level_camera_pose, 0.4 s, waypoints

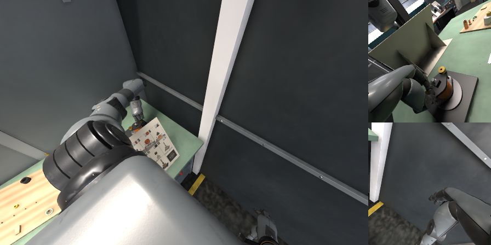R 309 708 -16, 0 100 1, 64 -1 77, 96, tips 17 -13 122, 29 106 123, 6 107 125, -18 107 121. L -306 645 531, 1 100 -5, -35 5 94, 0, tips 18 -36 121, 23 -45 119, 6 -45 64, -14 -42 57. Base. Head 40 52. Camera 1543, 0 78 62, 100 0 0
R577677246500600501564499577096t500500500i500500500m500500500r500500500 L424661383501600495465505594000t500500500i500500500m500500500r500500500 B500500500 E500500

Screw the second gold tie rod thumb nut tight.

L426661383502600495466506594009t498513502i502476506m500501509r500502508
